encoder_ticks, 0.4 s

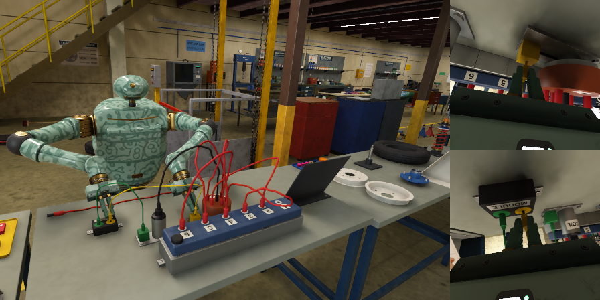R joints 105 51 -106 116 55 -65 94, 614 -198 63, 71 12 -69, -17 98 0, 10. L joints 111 16 -115 80 73 -73 113, 715 104 70, 69 13 -71, -19 98 -1, 10. Torso joints 212. Base. Camera 1583 -284 627, -82 49 -31, 49 87 6
3237,2626,838,3366,2669,1304,3116,10,3315,2227,740,2961,2879,1217,3338,10,212,0,0,2048

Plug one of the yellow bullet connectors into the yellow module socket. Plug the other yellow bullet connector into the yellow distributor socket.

3226,2624,837,3358,2657,1312,3115,0,3305,2224,739,2952,2869,1224,3336,0,212,0,0,2048
